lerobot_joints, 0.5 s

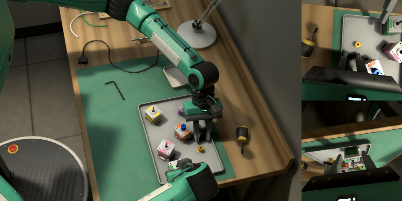R joints 57 35 -60 77 -83 84 103, 643 -165 43, -19 55 -81, -95 -33 0, 57. L joints 71 14 -82 64 85 -63 -34, 717 -31 25, 8 -42 -91, -98 -17 0, 25. Torso joints 623. Base. Camera 568 -699 1087, -1 60 -80, 100 4 1
{"right_j1.pos": 57.4, "right_j2.pos": 35.5, "right_j3.pos": -59.9, "right_j4.pos": 76.6, "right_j5.pos": -83.4, "right_j6.pos": 83.6, "right_j7.pos": 103.2, "right_grip.pos": 52, "left_j1.pos": 71.0, "left_j2.pos": 13.6, "left_j3.pos": -81.7, "left_j4.pos": 63.6, "left_j5.pos": 85.5, "left_j6.pos": -63.5, "left_j7.pos": -34.4, "left_grip.pos": 23, "t1.pos": 622.6, "forward.pos": 0.0, "left.pos": 0.0, "turn_left.pos": 0.0}

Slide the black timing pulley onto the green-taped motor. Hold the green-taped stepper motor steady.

{"right_j1.pos": 57.3, "right_j2.pos": 35.2, "right_j3.pos": -60.3, "right_j4.pos": 76.4, "right_j5.pos": -83.8, "right_j6.pos": 83.4, "right_j7.pos": 103.2, "right_grip.pos": 33, "left_j1.pos": 70.8, "left_j2.pos": 13.3, "left_j3.pos": -81.8, "left_j4.pos": 63.2, "left_j5.pos": 85.4, "left_j6.pos": -63.3, "left_j7.pos": -34.6, "left_grip.pos": 9, "t1.pos": 622.6, "forward.pos": -0.1, "left.pos": 0.1, "turn_left.pos": 0.0}
